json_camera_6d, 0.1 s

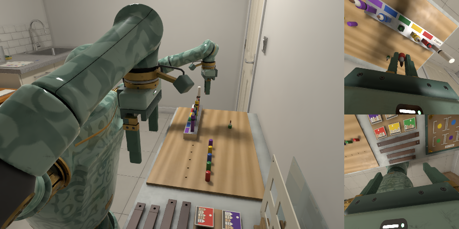R -55 52 466, 0 90 43, -20 43 -88, 110. L 179 -119 1147, 2 91 42, -7 -42 91, 18. Base. Camera 590, -1 -90 -43
{"right": {"position": [-0.055, 0.052, 0.466], "rotation": [0.980, 0.084, -0.181, -0.199, 0.427, -0.882], "gripper": 0.110}, "left": {"position": [0.179, -0.119, 1.147], "rotation": [-0.997, 0.050, -0.050, -0.066, -0.419, 0.906], "gripper": 0.018}, "base": [0.000, 0.000, 0.000]}

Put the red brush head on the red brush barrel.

{"right": {"position": [-0.055, 0.053, 0.466], "rotation": [0.980, 0.083, -0.181, -0.199, 0.426, -0.882], "gripper": 0.110}, "left": {"position": [0.161, -0.136, 1.193], "rotation": [-0.998, 0.046, -0.053, -0.067, -0.425, 0.903], "gripper": 0.013}, "base": [0.000, 0.000, 0.000]}
